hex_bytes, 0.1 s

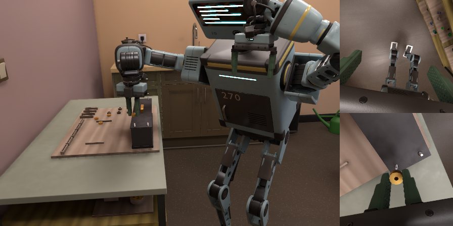R -157 378 1050, 0 100 0, 97 0 -24, 20. L 259 192 889, 0 100 0, -78 0 63, 110. Base. Camera 546, -1 34 94, 100 3 0

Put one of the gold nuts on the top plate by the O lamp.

7FC80283A800800800FFF800800800800800800000800800800
